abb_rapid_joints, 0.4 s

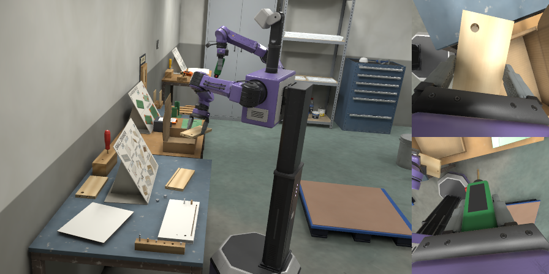R joints 126 61 78 94 56 140 -42, 480 -329 466, -1 1 -100, 38 -93 -1, 46. L joints 95 -5 61 77 -52 -105 15, 461 -7 138, 5 42 -91, 99 -13 0, 90. Torso joints 827. Base. Camera -521 1976 878, 39 -86 -33, -90 -44 7
T_ROB_R: MoveAbsJ [126.4,60.7,78.5,93.8,55.9,140.4,-41.7], vmax, fine, tool0;
T_ROB_R: g_MoveTo 46.2;
T_ROB_L: MoveAbsJ [95.0,-5.3,61.2,76.6,-52.4,-105.1,15.5], vmax, fine, tool0;
T_ROB_L: g_MoveTo 89.5;
Set_torso [826.8];
Set_base [0.0,0.0,0.0];

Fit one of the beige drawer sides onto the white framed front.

T_ROB_R: MoveAbsJ [126.5,60.7,78.6,94.0,55.9,140.5,-41.5], vmax, fine, tool0;
T_ROB_R: g_MoveTo 36.1;
T_ROB_L: MoveAbsJ [95.3,-5.2,61.2,77.0,-52.2,-105.1,15.7], vmax, fine, tool0;
T_ROB_L: g_MoveTo 79.4;
Set_base [0.1,0.0,13.8];
